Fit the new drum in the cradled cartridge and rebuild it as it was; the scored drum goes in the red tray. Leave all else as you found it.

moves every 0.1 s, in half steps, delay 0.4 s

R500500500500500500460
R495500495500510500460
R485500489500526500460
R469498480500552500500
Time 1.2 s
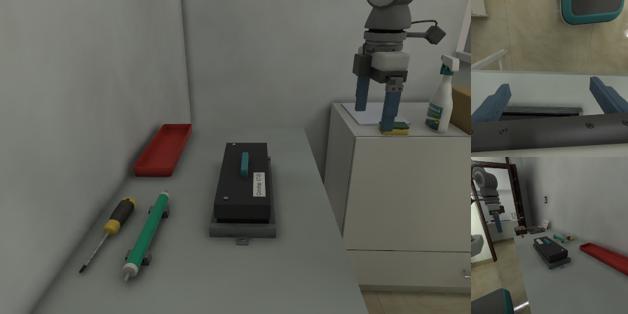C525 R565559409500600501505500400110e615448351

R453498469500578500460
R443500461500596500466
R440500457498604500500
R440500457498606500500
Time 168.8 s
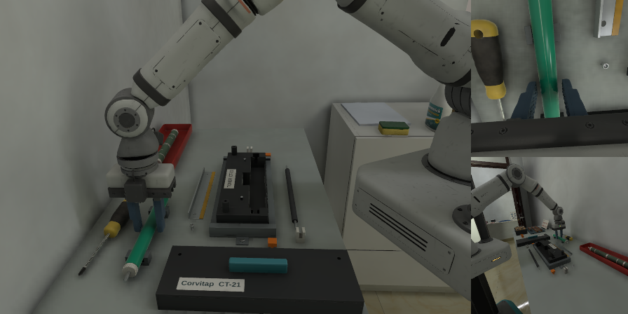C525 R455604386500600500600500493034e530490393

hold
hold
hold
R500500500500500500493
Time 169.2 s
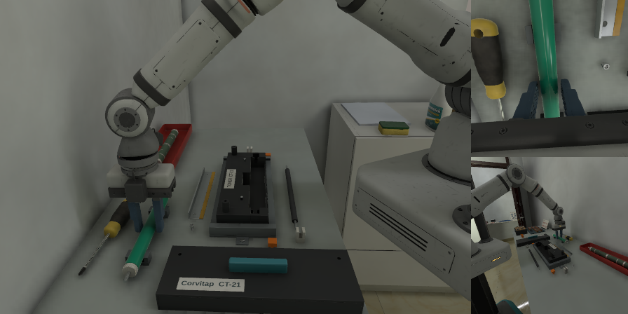C525 R455604386500600499600500494026e529490394

R500500500500500500504
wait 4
R500480500
R502456502
R514422509
R533406522
R566428546
R598466568
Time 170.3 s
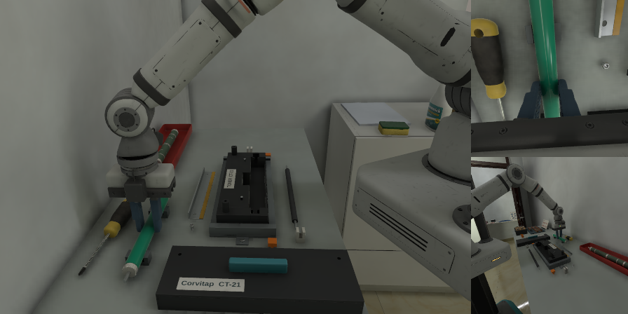C525 R455604386500600500600500494023e530489393

R616492578
R618498580502502500500
R618500578
R616502578
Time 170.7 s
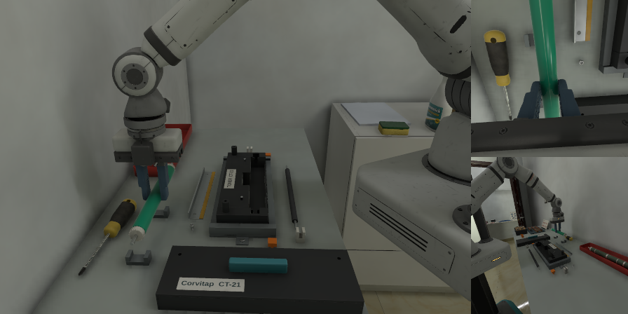C525 R462587391499600500600501494023e539477396

R612506577500502498500
R602512571
R574532550
R542548528
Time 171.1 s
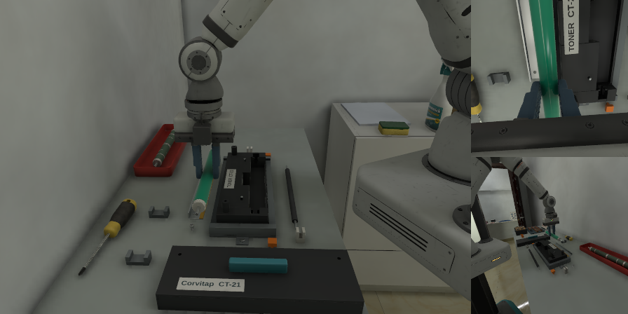C525 R483586405499600500600501493023e554463404

R515546511
R503528504
R500510500
hold
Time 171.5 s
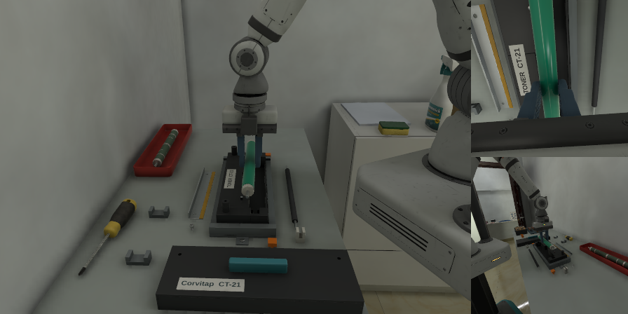C525 R506590421499600499600500492023e563457411

R500500500
R500500500
hold
R500504500
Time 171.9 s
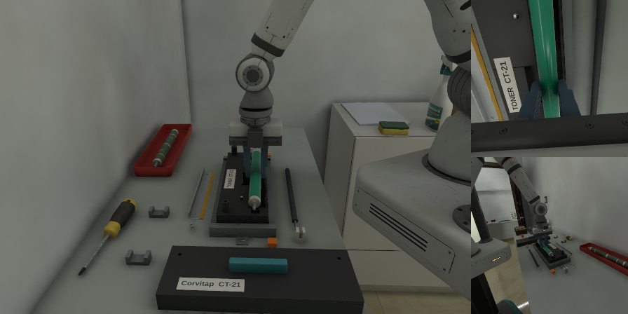C525 R508596422500600500600500492023e559460412

R500508500
R500510500
R500510500
R500510500
R500512500
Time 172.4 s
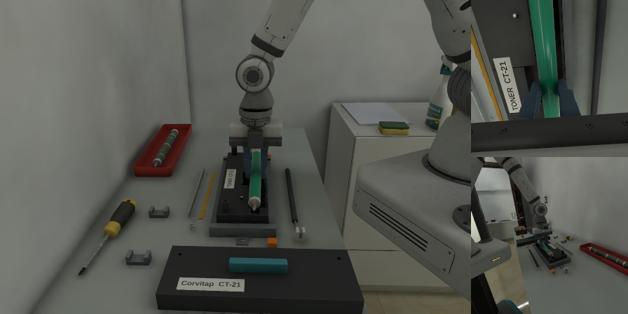C525 R508597422500600500600500492023e559460412

R502512500
R502512500
R500512500
R500512500
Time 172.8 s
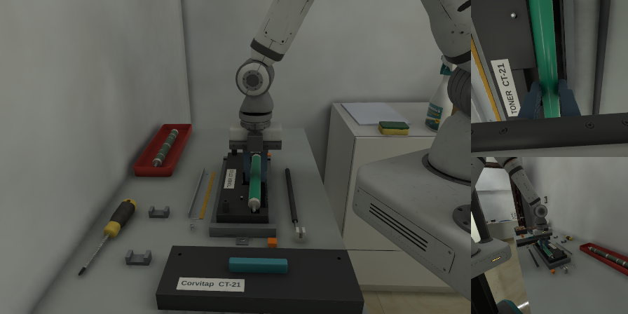C525 R508599422500600499600500492023e557461413

R500510500
R500510498
R500512498
R500500500500500500500
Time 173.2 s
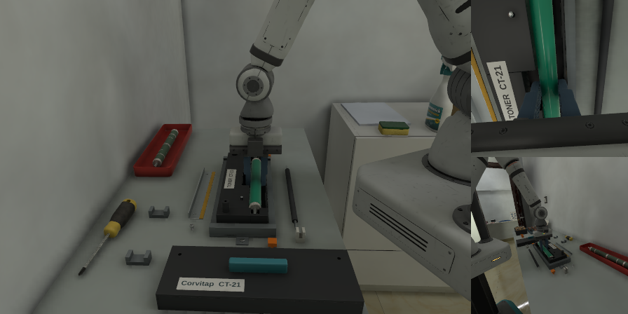C525 R508602422500600500600500493023e555463413

hold
hold
hold
hold
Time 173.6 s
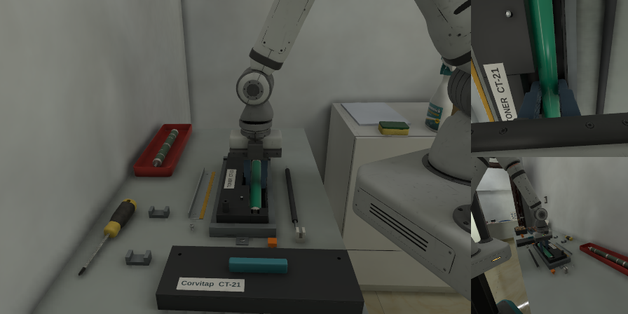C525 R508603422500600500600500493023e554464413

hold
R500500500500502500511
hold
hold
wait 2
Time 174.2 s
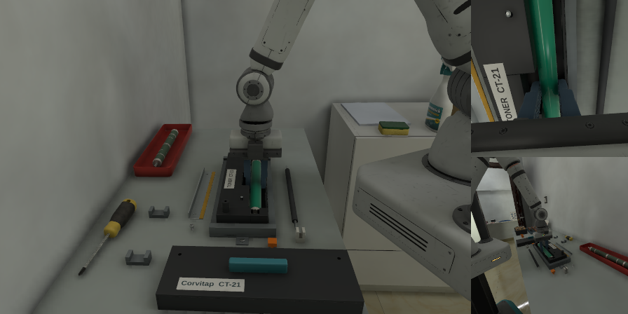C525 R508603422500600500600500493023e554464413

R500490500
R500474500500500500494
R504448491
R510424478
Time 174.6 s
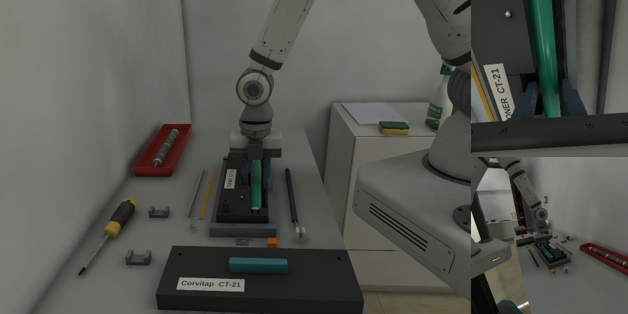C525 R508603422500600500600500492034e554464413

R523432450
R537460419
R544486397
R547496390
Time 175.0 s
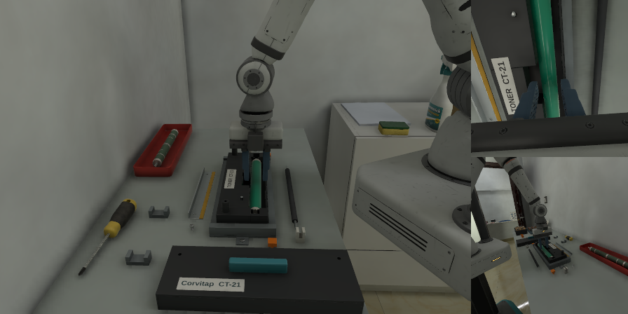C525 R508598422500600500600500492031e558461412

R547500390
R547504390
R540518406
R531542430
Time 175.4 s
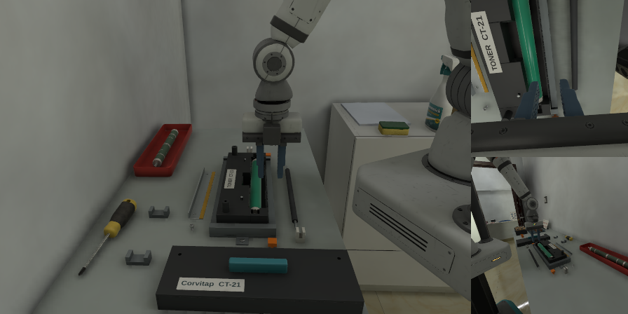C525 R516588404500600501600500492028e570454404

R516552460
R507546482
R501526496
R500510502
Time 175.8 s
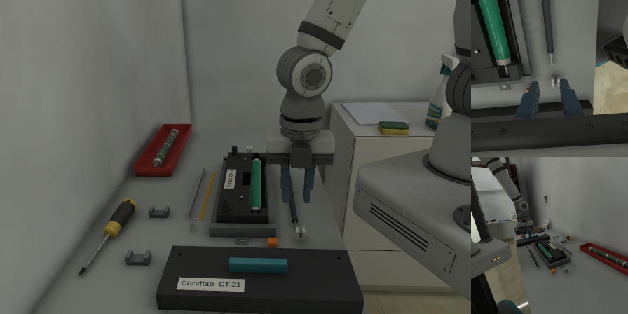C525 R525590383500600501600500492028e574452394

hold
R500500500
hold
R500508500
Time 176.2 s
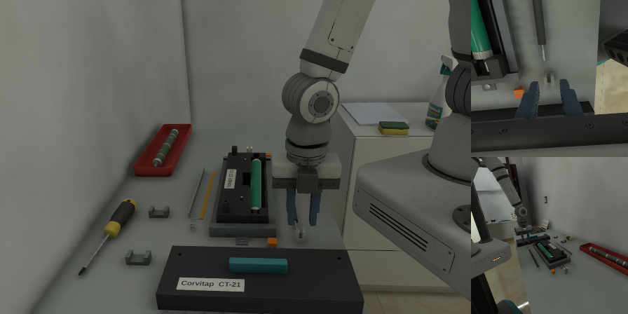C525 R526598379500600500600500492028e567456390

R500518500500498500500
R500524500
R500522500
R500516502
hold
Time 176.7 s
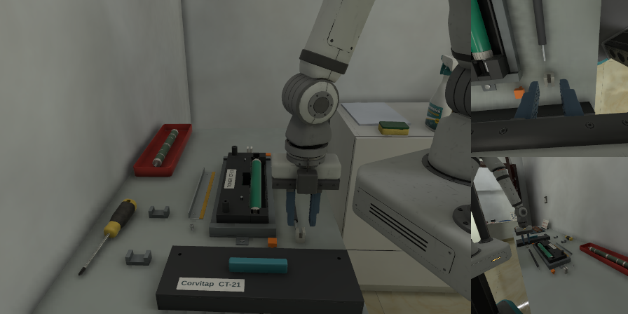C525 R526598379500600500600500492028e566456389

hold
R500498500500500500482
hold
hold
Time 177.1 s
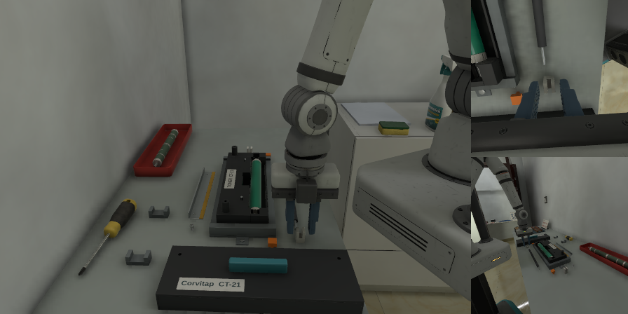C525 R526603379500600500600500493028e562459388

hold
hold
hold
hold
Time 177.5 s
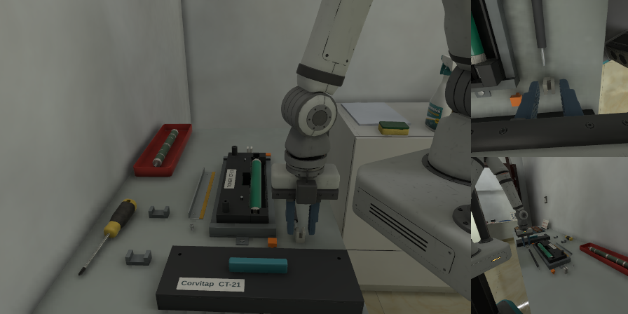C525 R526603380500600500600500493023e562459389

R500500500500500500494
R500500500500500500504
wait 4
R500482500
R498458500
R491422504
R474402511
R437424531
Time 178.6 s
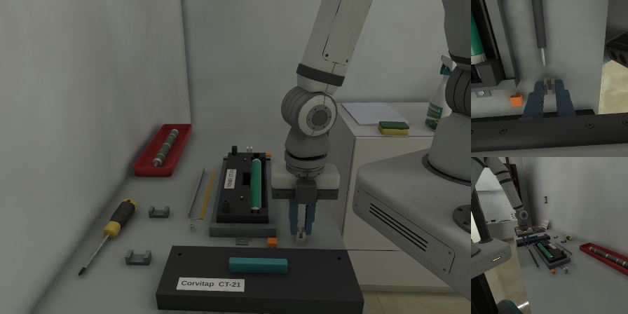C525 R526603380500600500600500493015e562459389

R406468548
R407512546
R435534532
R468534515500500502500
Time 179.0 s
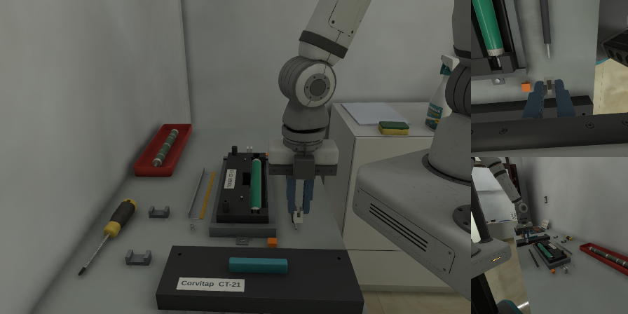C525 R525592380500600500600500493015e573452392

R489524506
R498512500
R502504500
hold
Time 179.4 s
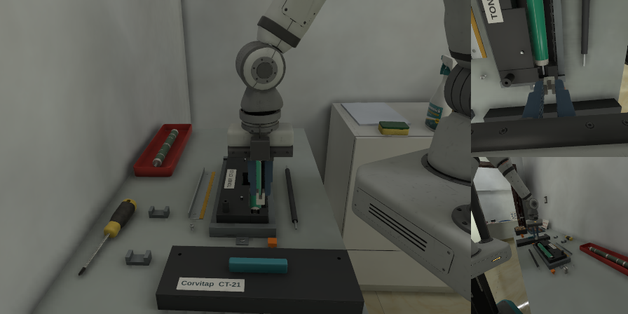C525 R507588389501600500600499493015e565456396

hold
R500502500
R500506500
R500510500
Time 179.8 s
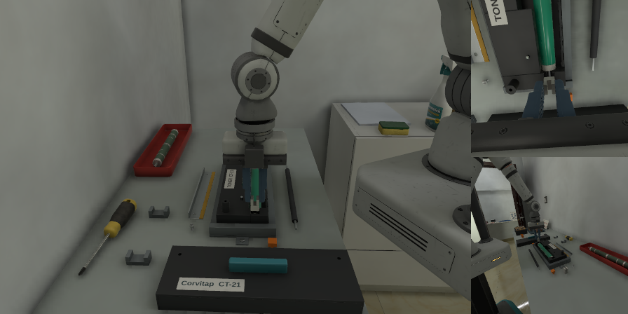C525 R506592390500600500600500493015e561458396

R502512500
R502512500
R502514500
R500512500
R500512500
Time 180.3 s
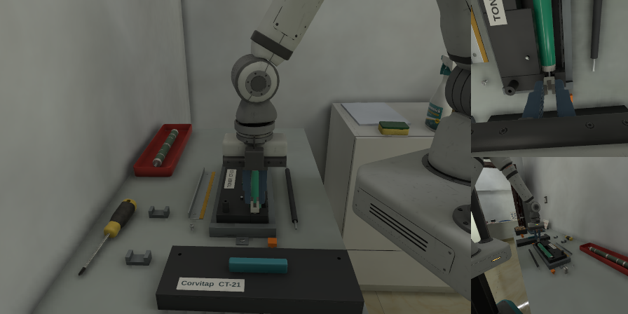C525 R506593390500600500600500493015e561459396

R500510500
R500510500
R500500500
hold
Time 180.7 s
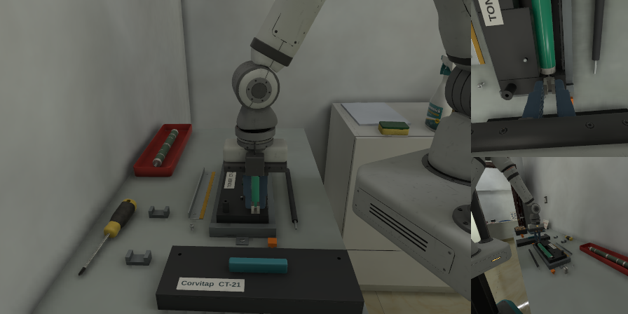C525 R506595390500600500600500493015e559460396

hold
hold
hold
hold
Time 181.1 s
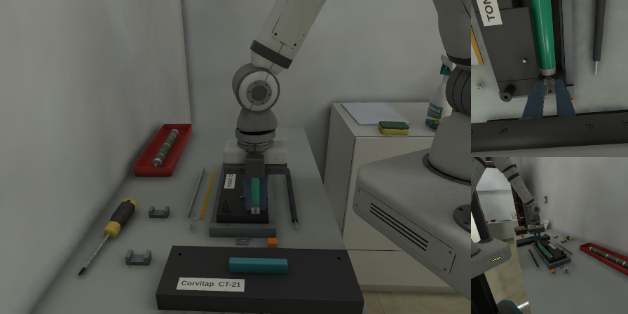C525 R506596390500600500600500493015e558460396

R500500500500502500513
hold
hold
hold
R500492500
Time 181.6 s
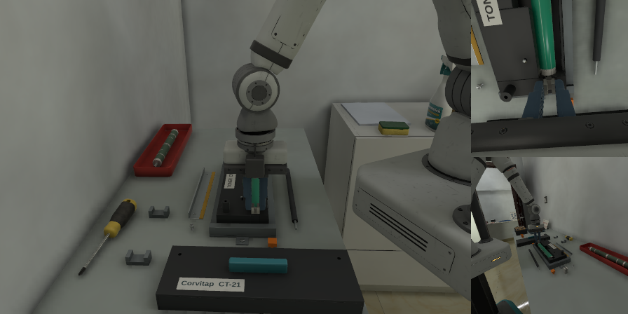C525 R506596390500600500600500493015e558460396

R500476500
R500464518
R501462555
R501470594
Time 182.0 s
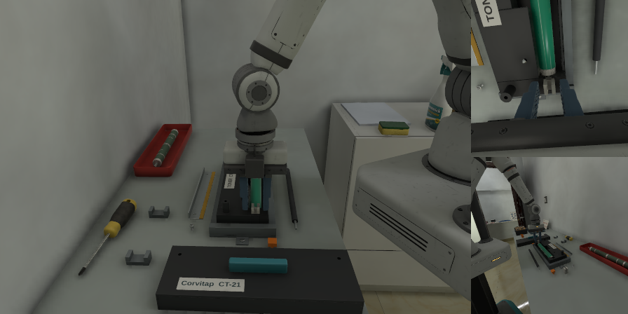C525 R506596390500600500600500492028e558460396

R502484618
R502494628
R502500630
R503502632
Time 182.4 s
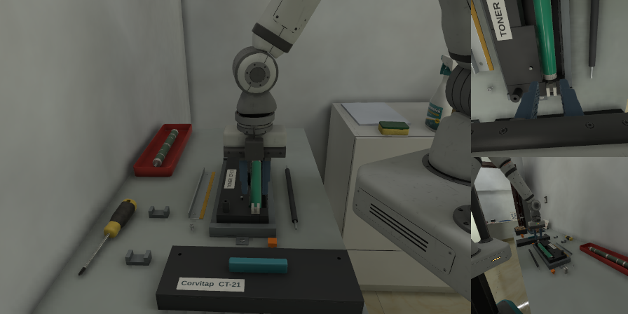C525 R506590395500600500600500492028e563457398

R503502632
R501500633
R501500633
R501502633500498502500
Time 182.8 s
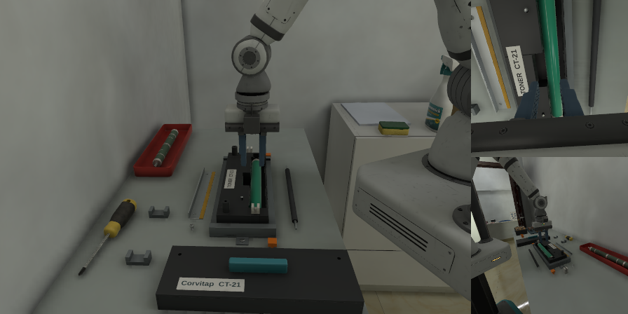C525 R507588424500600500600500492028e565457410

R503502632
R502512622
R502534598
R499550566
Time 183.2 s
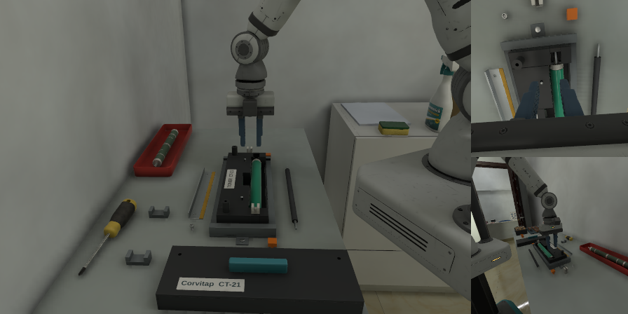C525 R507588451500600499600500492028e564459423

R498550531
R500536508
R500518500
hold
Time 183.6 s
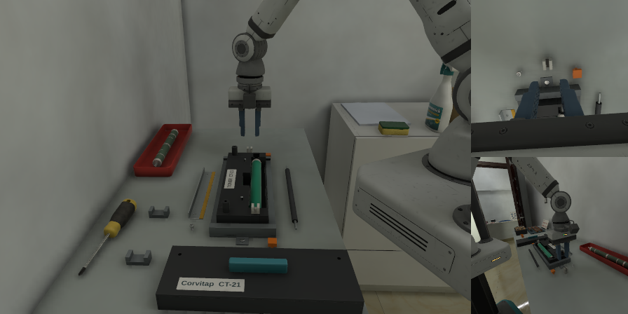C525 R508592474500600499600500493028e562465437

hold
hold
R500498498
hold
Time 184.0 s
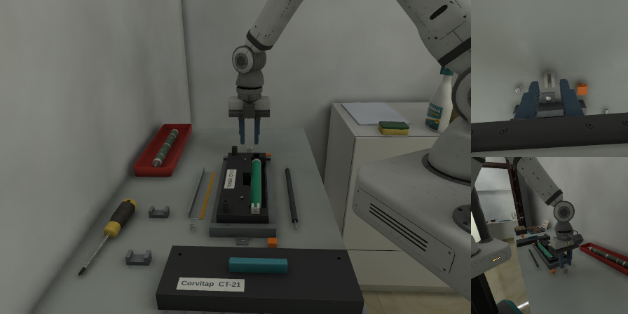C525 R508599477500600499600500493028e558470441

R500498498
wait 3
R500510500
R500522500
R500526500
R500522500
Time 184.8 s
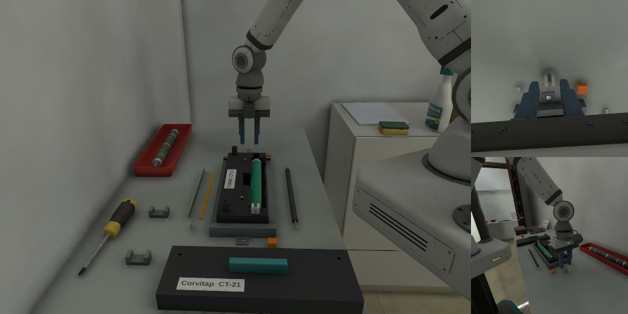C525 R508599476500600500600500493028e558470441

R502512500
hold
hold
R500498500500500500481
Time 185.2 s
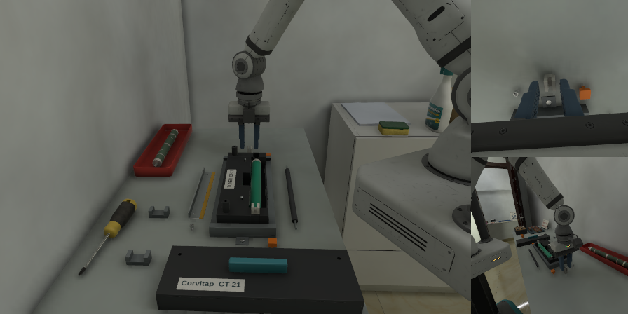C525 R508603476500600500600500493028e557472442

R500500500
hold
hold
hold
hold
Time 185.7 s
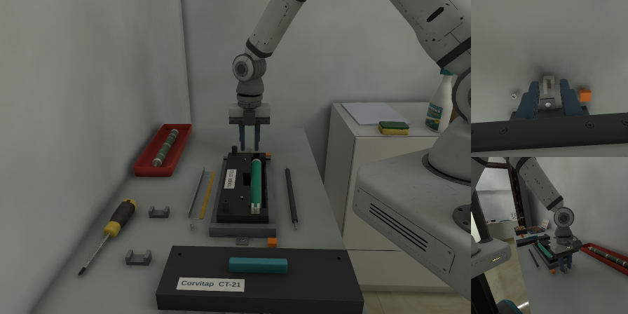C525 R508604476500600500600500493028e556472443

hold
R500500500500500500504
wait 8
R500500502
hold
hold
hold
R500482500
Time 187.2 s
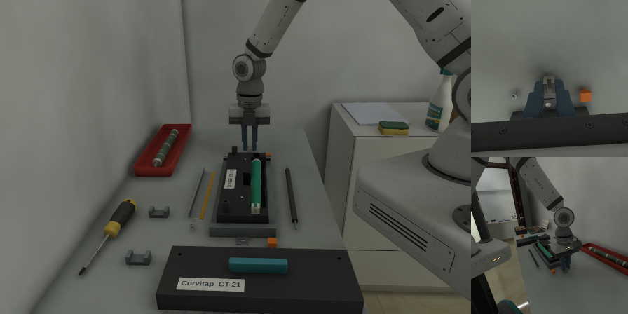C525 R508604476500600500600500493015e556472443

R500458498
R502422489
R505402473
R511422432
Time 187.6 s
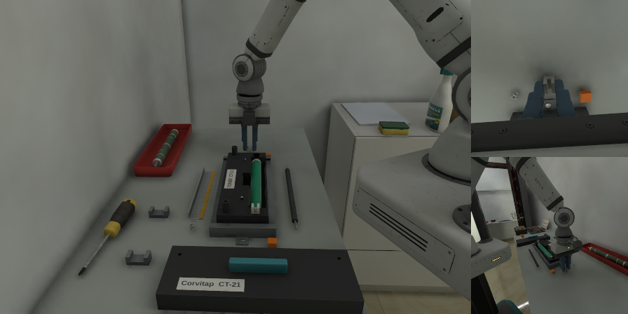C525 R508604477500600500600500493015e556473443

R516464399
R515508403500500498500
R509532433
R506536468
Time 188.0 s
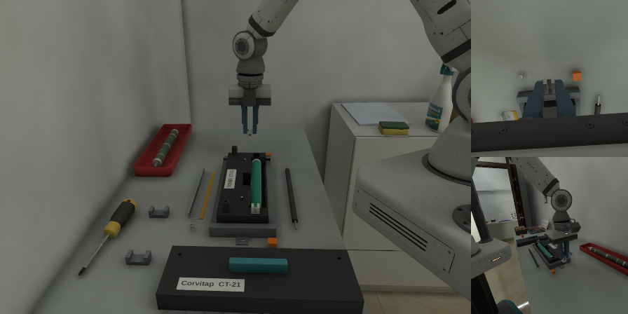C525 R508587473499600500600501493015e563465437

R502526489
hold
R500504500
hold
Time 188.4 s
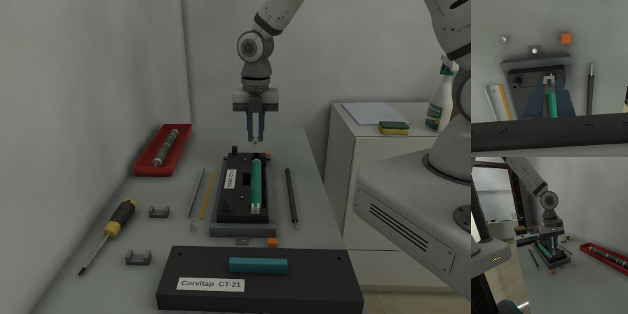C525 R511589455500600500600500493015e565460427

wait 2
R502504500500502500500
R502508500
R502510500
R500510500
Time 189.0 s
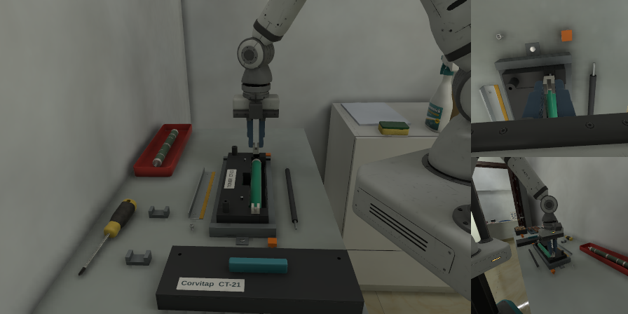C525 R511592455500600500600500493015e563461428

R500512500
R500512500
R500512500
R500512500
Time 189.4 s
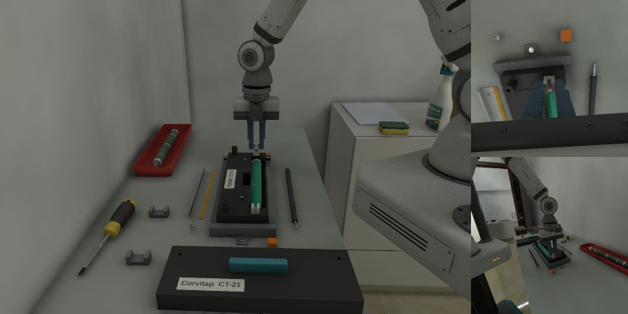C525 R511593455500600500600500492015e563461428

R500510500
R500508500
R500500500
hold
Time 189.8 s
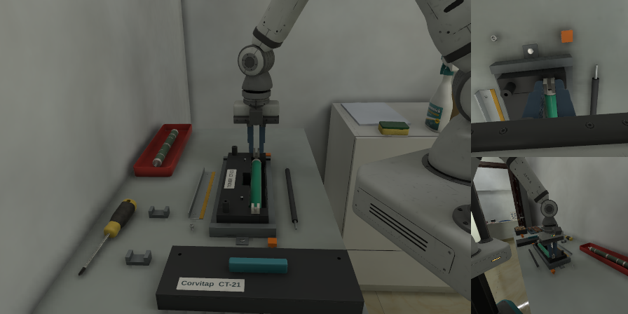C525 R511596455500600500600500492015e561463429

hold
hold
hold
hold
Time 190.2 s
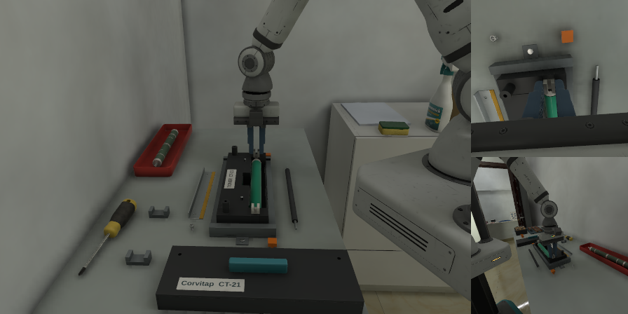C525 R511596455500600500600500492015e561463429

R500500500500500500513
hold
hold
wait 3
R500490500
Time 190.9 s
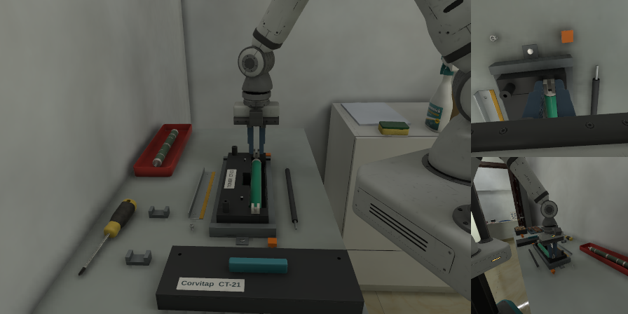C525 R511596455500600500600500492015e561463429

R500474500
R514462491500500500496
R539460474
R565470456
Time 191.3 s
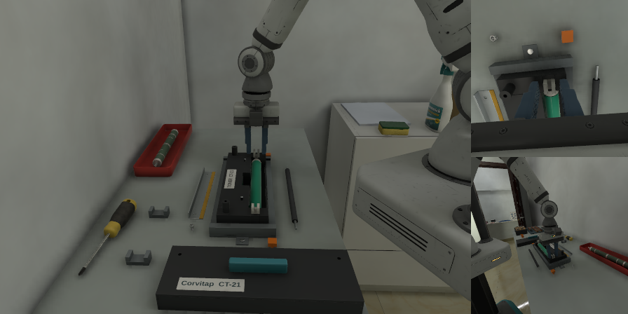C525 R511596455500600500600500492028e561463429

R581490447500498500500
R575516450
R552544465
R527552482
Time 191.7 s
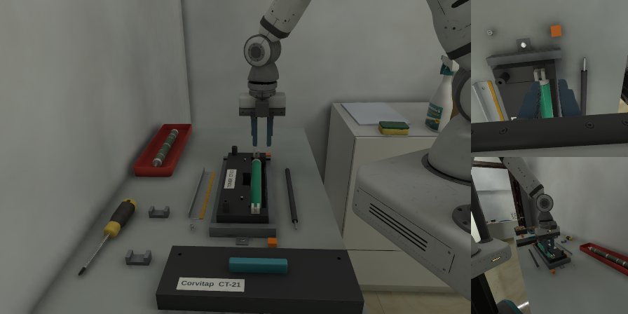C525 R516589451500600500600500492024e567458426

R511544494
R504526497
hold
hold
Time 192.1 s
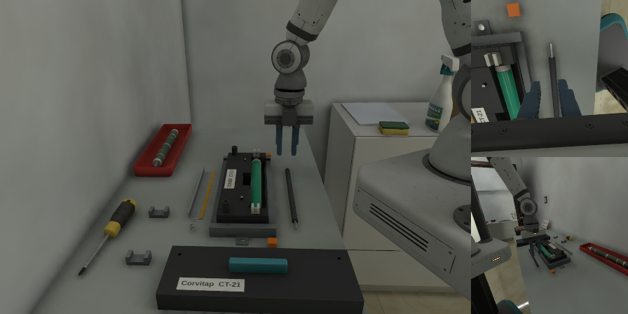C525 R529594442500600500600500493024e573454422

hold
R500500502
R500502492
R499504476
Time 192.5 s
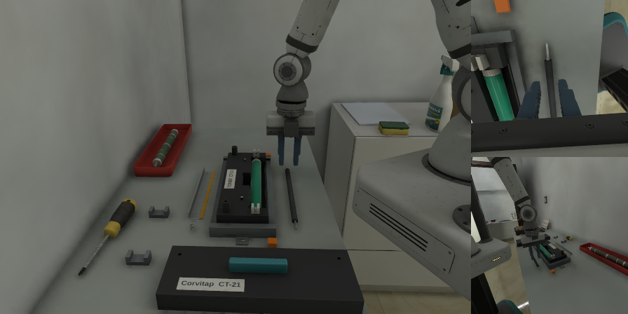C525 R530599442500600499600500493024e568457424

R498508451502500500500
R495512427
R495516417
R497522425
R499526447
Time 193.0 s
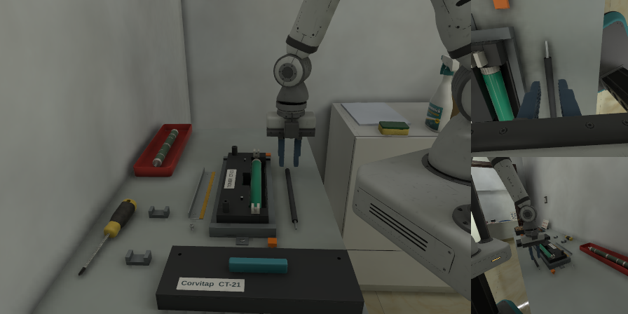C525 R530599441500600499600500493024e568457423

R499528476
R499522494
R500512500
hold
